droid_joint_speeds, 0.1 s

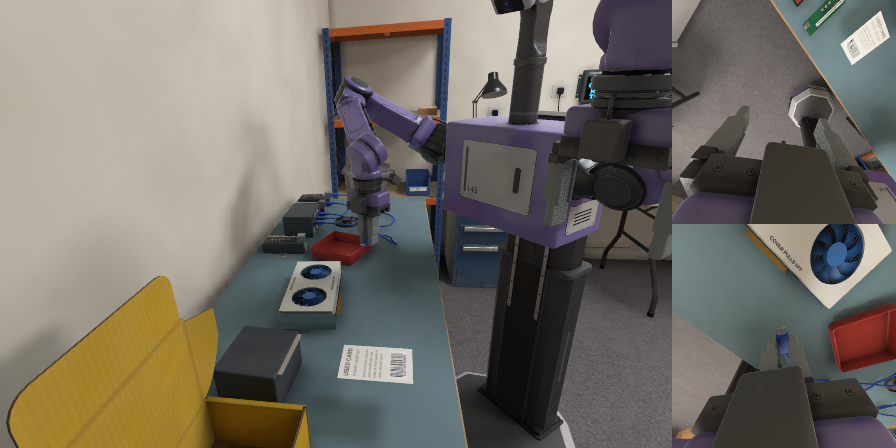R joints 132 40 54 123 -43 -81 73, 401 -128 128, 0 1 -100, 31 -95 0, 16. L joints 163 59 38 92 -10 -132 70, 447 395 341, 0 0 -100, 0 -100 0, 94. Torso joints 733. Base. Camera 866 583 507, -43 -82 -37, -87 49 -6

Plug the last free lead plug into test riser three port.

[0.41, 0.66, -0.55, 0.19, -0.15, -0.14, 0.68, 1.00, 0.00, 0.03, 0.00, 0.01, -0.02, 0.00, -0.01, 0.00, 0.006, 0.000, 0.000, 0.00]
